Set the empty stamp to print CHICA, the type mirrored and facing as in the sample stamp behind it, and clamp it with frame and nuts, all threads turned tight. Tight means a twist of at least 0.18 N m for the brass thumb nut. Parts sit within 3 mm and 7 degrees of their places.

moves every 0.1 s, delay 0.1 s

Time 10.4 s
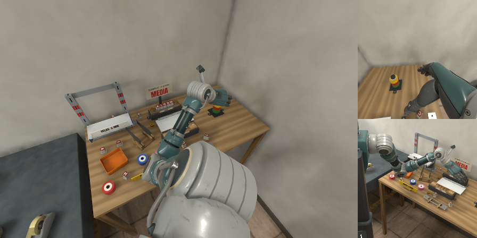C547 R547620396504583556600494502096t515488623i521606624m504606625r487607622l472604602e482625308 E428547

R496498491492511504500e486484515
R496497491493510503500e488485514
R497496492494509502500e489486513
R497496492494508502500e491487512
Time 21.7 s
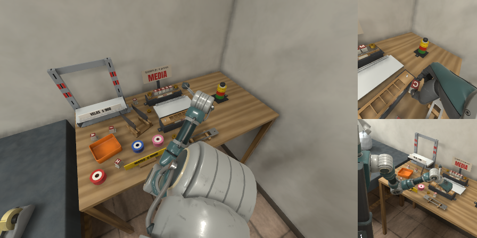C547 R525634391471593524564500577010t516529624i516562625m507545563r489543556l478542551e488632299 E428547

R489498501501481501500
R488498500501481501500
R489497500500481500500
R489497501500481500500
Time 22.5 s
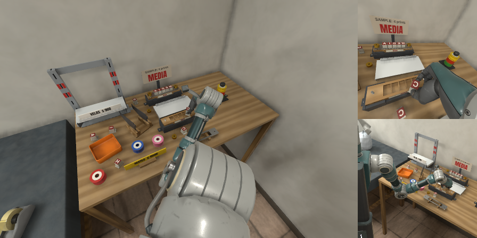C547 R514633392463593504510500599010t516529624i516562625m507545563r489543556l478542551e500633304 E428547

R489498501500481500500
R488498501501481500500
R488498500501481500500
R488499500500481501500
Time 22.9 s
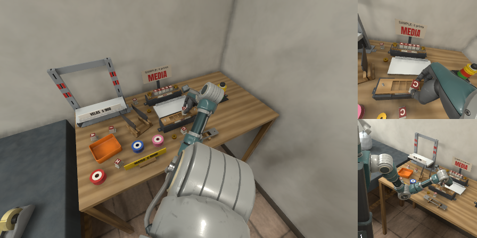C547 R508633392464593493481500598010t516529624i516562625m507545563r489543556l478542551e505631308 E428547

R487500501500482501500
R484502501500483500500
R483505500501486500500
R484508500501490500500
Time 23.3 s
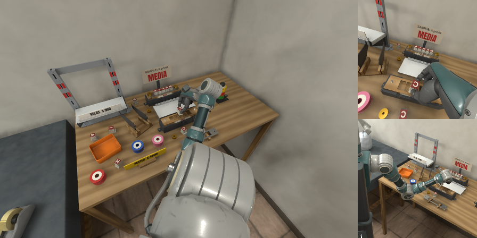C547 R502634393466593484458500591010t516529624i516562625m507545563r489543556l478542551e508630312 E428547

R489508499500495500500
R495504499
hold
hold
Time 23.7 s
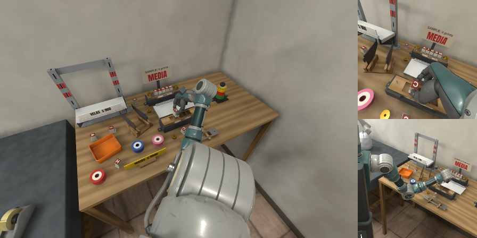C547 R499637393467593482453500589010t516529624i516562625m507545563r489543556l478542551e508630312 E428547

R501501500500501497500
R501502500500502493500
R501504500500502491500
R500505500500502491500
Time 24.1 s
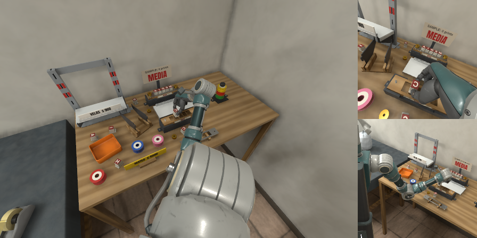C547 R499637393473595483455504589010t516529624i516562625m507545563r489543556l478542551e508630311 E428547

R499507500500501493500
R499509500500500496500
R500507499500500498500
R500503499
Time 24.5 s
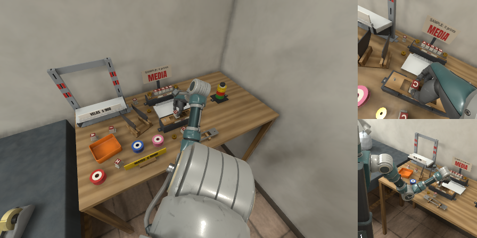C547 R499641394481597483457508590010t516529624i516562625m507545563r489543556l478542551e509631310 E428547

R499501499
R498500500
R497499500
R498499500
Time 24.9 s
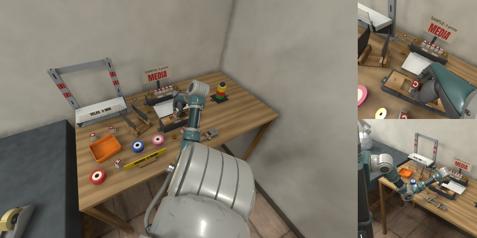C547 R498642394482597483457508590010t516529624i516562625m507545563r489543556l478542551e509631310 E428547

R499500499500500502500
R501502499500500504500
R502503499501500505500
R503503498501500506500
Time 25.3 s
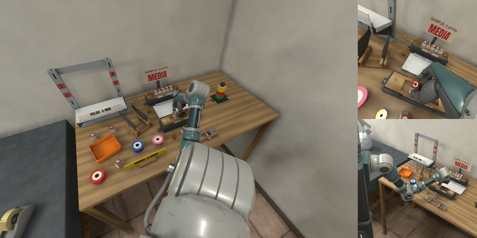C547 R499643394477596483457506590010t515528624i516562625m507545563r489543556l478542551e508631310 E428547

R504503498501500507500
R504503498501500507500
R503502499501500505500
R501501499501500503500
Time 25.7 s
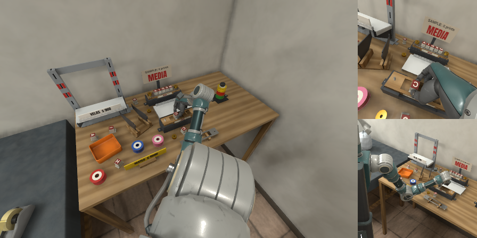C547 R500644394469594484456501590010t515528624i516562625m507545563r489543556l478542551e508631308 E428547

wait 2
Rt501511497i501490497
Rt500504499i500496499
Rt500499500i500501500
Rt500499500i500501500
Rt500498500i500502500
Rt500498500i500502500
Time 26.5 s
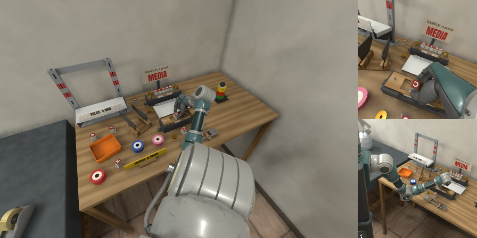C547 R500644394467593484456500590013t516526624i515564625m507545563r489543556l478542551e508632308 E428547

Rt500495500i500506500m500500502r500499501l500499501
Rt500496500m500501504r500499502l500500503
Rt500498500i500504500m500498507r500498506l500499504
Rm500498508r500499504l501498506
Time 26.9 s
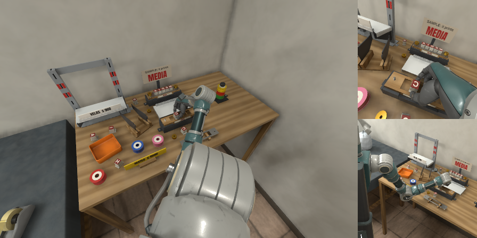C547 R500644394467593485456500590020t516522624i515569625m507545566r490542557l478542553e508632308 E428547

R500498498r501497504
R499488498500502500500m500500502r501498504l501500502
R496478498500505501500m500501502l501500502
R486476497499510502500r500500502e482498501
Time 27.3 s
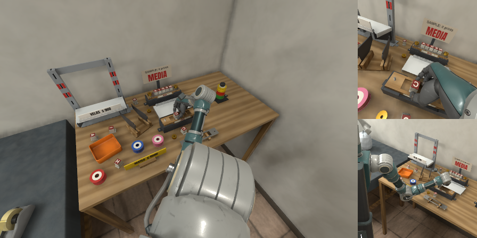C547 R499641394467593485458500591019t516522624i515570625m507543572r491539564l478540558e507631309 E428547

R476479494499515503500i500501500r500501501e471500494
R465477490499517503500r500501501
R458472487499517503500t500499500
R456469485499516503500
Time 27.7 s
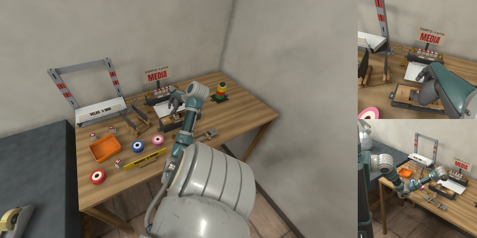C547 R485630391460591493482500598020t516522624i515571625m507544574r491540565l479540559e493631304 E428547

R458469485500516503500i500501500
R468474484500517503500
R481480483500518503500
R501491482500519503500
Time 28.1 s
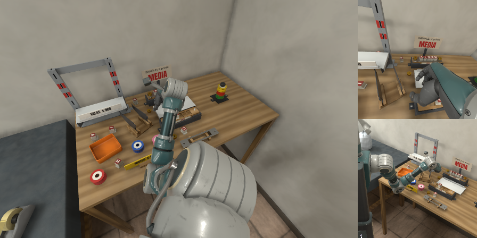C547 R472620386456590503504499600021t515522624i515572625m507544574r491540565l479540559e480630297 E428547

R519501482500519503500
R536511483500518503500
R547516485500517503500
R551520486500516503500
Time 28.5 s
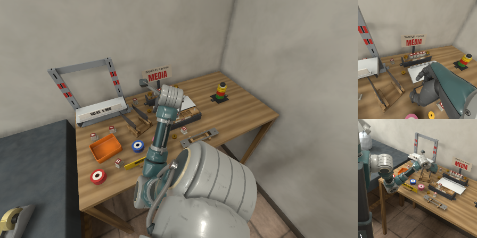C547 R481621379454588516531499595021t515522624i515572625m507544574r491540566l479540559e479633287 E428547

R548522487501516503500e524514474
R539524489501518502500e532515469
R530524492501519502500e530512468
R520525496502519502500e521507470
